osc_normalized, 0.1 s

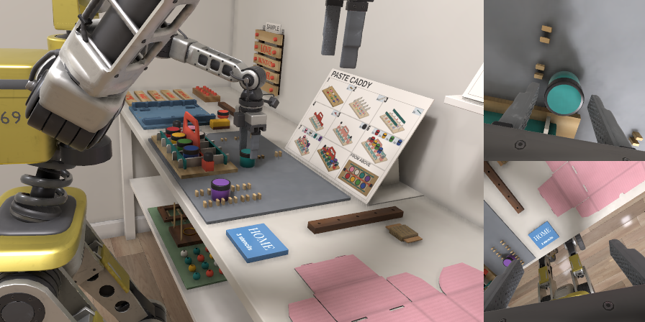R 420 -200 408, 0 0 -100, -19 -98 0, 110. L 436 329 56, 0 0 -100, 20 -98 0, 63. Base. Camera 131 -798 487, 23 90 -37, 97 -23 6

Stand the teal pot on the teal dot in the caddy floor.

[0.000, 0.000, 0.000, 0.000, 0.000, 0.000, -1.00, 0.000, 0.000, 0.000, 0.000, 0.000, 0.000, -0.15, 0.000, 0.000, 0.000]
